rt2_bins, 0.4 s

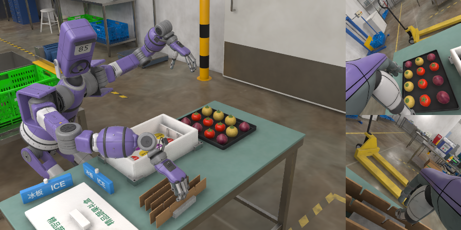R 771 -253 78, 14 -3 -99, 96 -25 14, 14, tips 15 32 124, 21 61 125, 4 61 125, -12 62 122. L 480 392 302, 0 0 -100, -100 0 0, 96, tips 15 12 123, 21 -106 124, 4 -106 125, -13 -107 122. Base. Camera 1219 -1127 905, -42 79 -46, 89 45 -4

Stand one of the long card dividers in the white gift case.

0 128 128 114 128 128 128 220 128 128 128 128 128 128 128 128 128 128 128 128 128 128 128 128 128 128 0 128 128 128 128 128 128 128 128 128 128 128 128 128 128 128
